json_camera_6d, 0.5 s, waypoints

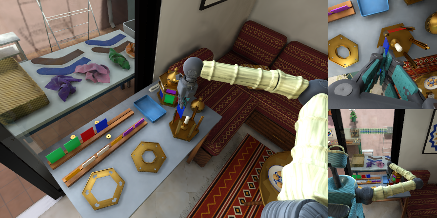R 95 -30 929, -13 63 77, 95 -14 27, 2. Base. Camera 948, 13 -62 -77
{"arm": {"position": [0.095, -0.030, 0.929], "rotation": [-0.278, -0.766, 0.580, 0.952, -0.140, 0.272], "gripper": 0.002}, "base": [0.000, 0.000, 0.000]}

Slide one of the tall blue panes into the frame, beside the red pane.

{"arm": {"position": [0.094, -0.022, 0.939], "rotation": [-0.278, -0.766, 0.580, 0.952, -0.139, 0.272], "gripper": 0.000}, "base": [0.000, 0.000, 0.000]}
